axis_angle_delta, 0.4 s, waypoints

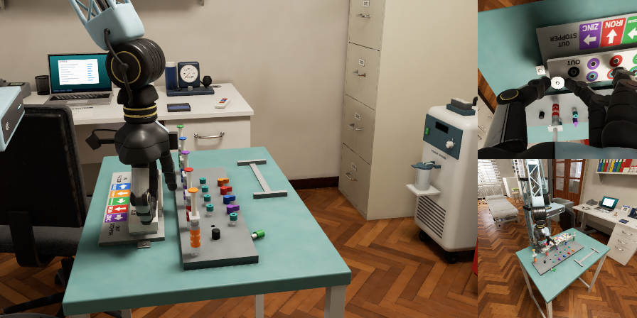R 456 -359 61, 0 0 -100, 29 96 0, 23, tips 0 -24 175, 30 107 171, 0 22 178, -30 109 169. Camera 395 -1228 466, 25 91 -34, 96 -27 -1

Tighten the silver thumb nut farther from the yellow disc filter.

position: 0.0 0.0 0.0; rotation: 0.00 0.00 1.00 27.0; gripper: 2.7; thumb: 0.0 -0.3 0.0; index: 0.0 0.4 -0.3; middle: 0.0 0.2 0.0; ring: 0.0 0.3 -0.2
